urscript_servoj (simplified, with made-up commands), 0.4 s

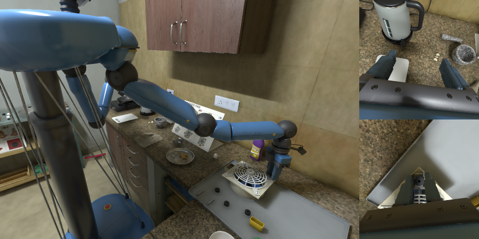R joints 55 54 42 0 -96 170, 445 -737 824, 0 0 -100, -71 -71 0, 25. L joints 28 10 134 27 -104 158, 513 339 957, 70 -12 -71, -16 -99 0, 94. Torso joints 567. Base. Camera -283 -775 1326, 73 57 -39, 63 -78 3
right: servoj([0.9607, 0.9469, 0.7346, -0.0002, -1.6771, 2.9662])
right: rq_move(187)
left: servoj([0.4946, 0.1704, 2.3441, 0.4656, -1.8161, 2.7640])
left: rq_move(0)
set_torso([0.567])
set_base([0.000, 0.000, 0.0000])

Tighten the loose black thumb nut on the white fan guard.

right: servoj([0.9607, 0.9465, 0.7816, -0.0008, -1.7246, 2.9225])
left: servoj([0.4955, 0.1703, 2.3442, 0.4664, -1.8163, 2.7638])
set_base([0.000, 0.000, 0.0001])
